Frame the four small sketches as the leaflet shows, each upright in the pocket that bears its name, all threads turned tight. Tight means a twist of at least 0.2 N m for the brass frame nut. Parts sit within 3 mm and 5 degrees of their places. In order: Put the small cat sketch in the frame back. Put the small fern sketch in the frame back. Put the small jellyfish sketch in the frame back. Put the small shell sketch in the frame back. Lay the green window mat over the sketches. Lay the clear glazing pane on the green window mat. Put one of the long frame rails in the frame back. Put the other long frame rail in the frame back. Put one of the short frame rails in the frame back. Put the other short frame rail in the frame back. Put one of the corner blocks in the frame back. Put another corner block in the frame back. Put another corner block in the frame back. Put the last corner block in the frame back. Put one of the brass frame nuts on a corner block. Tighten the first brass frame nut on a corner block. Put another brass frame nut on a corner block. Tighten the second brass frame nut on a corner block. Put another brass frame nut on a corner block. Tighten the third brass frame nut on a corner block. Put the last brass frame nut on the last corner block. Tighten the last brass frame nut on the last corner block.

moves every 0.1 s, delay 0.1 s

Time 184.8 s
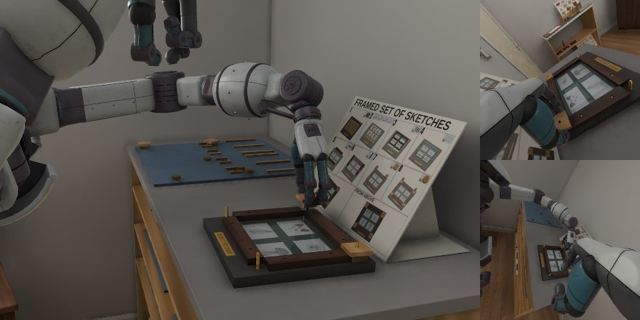C514 R476512419500600500537500593016t524532633i526584635m508555593e434546335 L538591532500600499476501597039t521473653i530414654m505413654e446544626

L500505500
L500505500
L500505500
hold
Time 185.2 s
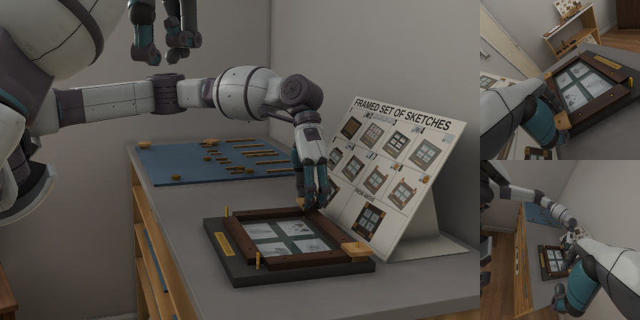C514 R476512419500600500537500593016t524532633i526584635m508555593e434546335 L538593532500600499476501597039t521473653i530414654m505413654e446546626

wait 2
Lt501492499i500505499m500503499
Lt500499500i500501500m500501500
Lt500501500i500499500m500499500
hold
Lt500500499i500499500m500499500
Lt500501500i500499500m500499500
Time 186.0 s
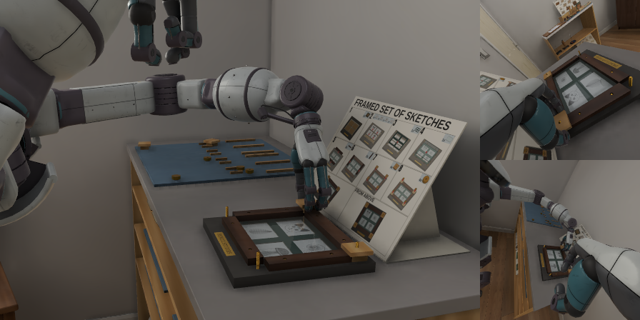C514 R476512419500600500537500593016t524532633i526584635m508555593e434546335 L538593532500600499476501597043t521475653i530412654m505412654e446546626

Lt500504500i500496500m500496500
hold
Lt500502500i500497500m500496500
Lt500499500i500498500
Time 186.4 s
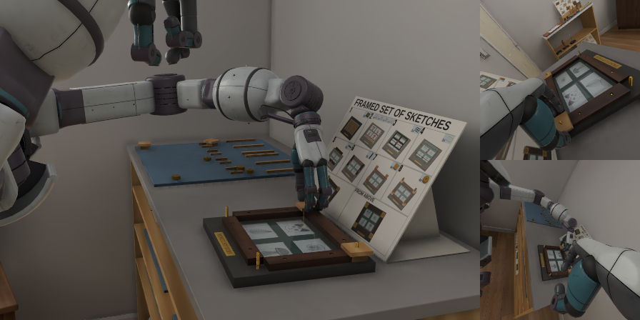C514 R476512419500600500537500593016t524532633i526584635m508555593e434546335 L538593532500600499476501597050t521478653i530408655m505408655e446546626

L500496501t500499500
L499484503500499500500e499489501
L497475511500496500500t500502500i500497500m500497500e492485508
L491474529500491500500t500503500i500497500e479483521
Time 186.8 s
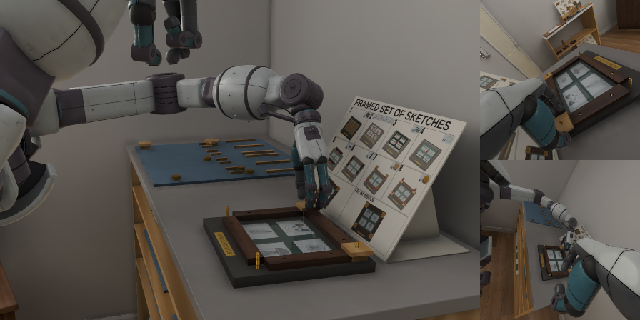C514 R476512419500600500537500593016t524532633i526584635m508555593e435546335 L538589533500600499475501597051t521478653i530407655m505407655e445542627

L485481546499487500500e466487533
L481490556499484500500e458491538
L480498558500483501500e453495538
L480500558500482500500e452496535
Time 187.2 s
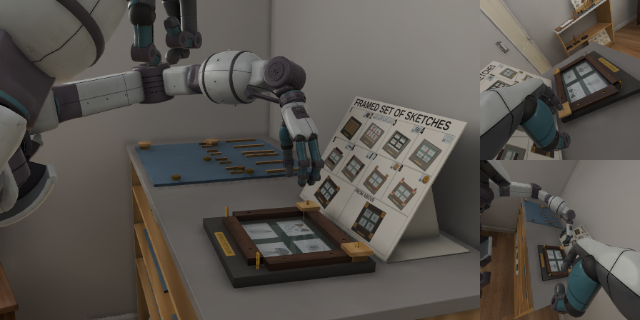C514 R476512420500600500537500593016t524532633i526584635m508555593e435546335 L531583553500600499456501590056t521480653i530404655m505404655e427538642

L477500556500482500500e449496533
L471500554500481501500e446497531
L466499550500481500500e443494528
L459500543500481500500
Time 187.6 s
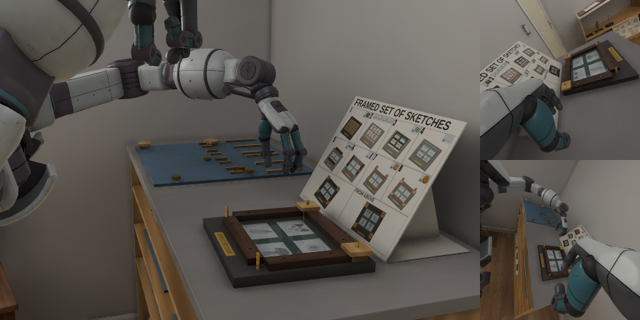C514 R476512419500600500537500593016t524532633i526584635m508555593e435546335 L520583577500600499432501574056t521480653i530404655m505404655e404536656

L457499540500480500500
L463501546500480501500e444500518
L473500554501481501500e450500512
L481500558501482501500e456502509
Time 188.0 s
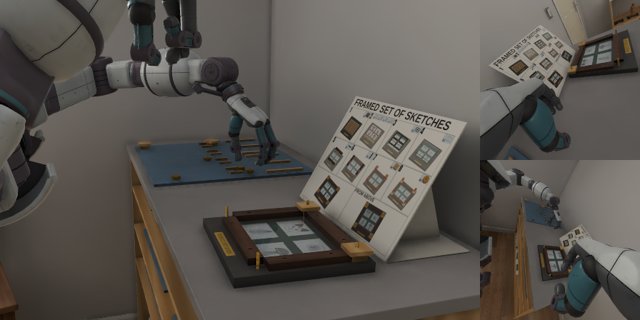C514 R475512419500600500537500593016t524532633i526584635m508555593e434546335 L503583596501600499414501551056t521480653i530404655m505404655e378536663

L484501559500482501500e459505507
L485500559500482500500e462505505
L486500560501482500500e467504503
L487499560501483501500e471504502
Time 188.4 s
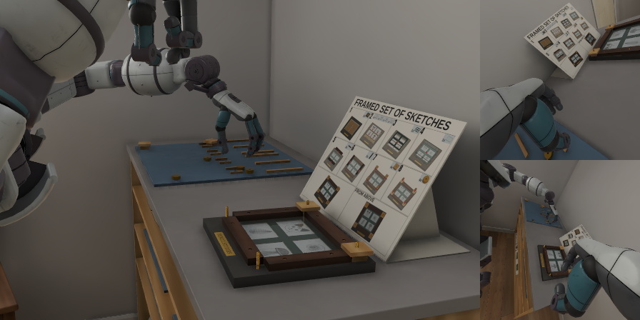C514 R476512419500600500537500593016t524532633i526584635m508555593e434546335 L496583621501600499403501525056t521480653i530404655m505404655e361538666

L488500560501483501500e474503501
L488500560501483500500
L488500560501482500500
L487500560501482500500
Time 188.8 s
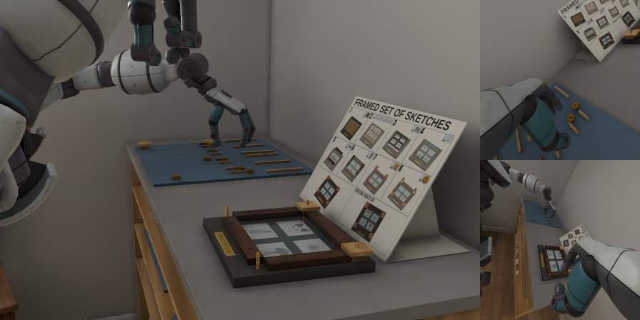C514 R476512419500600500537500593016t524532633i526584635m508555593e434546335 L490583647501600499400501500056t521480653i530404655m505404655e351540666

L487500560501483500500e484501498
L488500560501483500500
L488500560501482500500
L488500559501482500500
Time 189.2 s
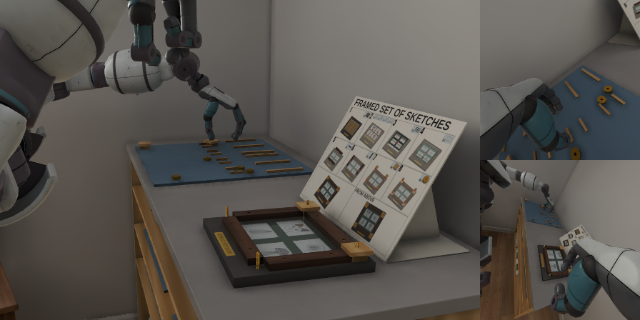C514 R476512419500600500537500593016t524532633i526584635m508555593e435546335 L484583673501600498404500473056t521480653i530404655m505404655e345542666

L488500560501483500500
L488500560501483500500e499499499
L488500560501483500500e503497500
L488499560502482500500e505497500
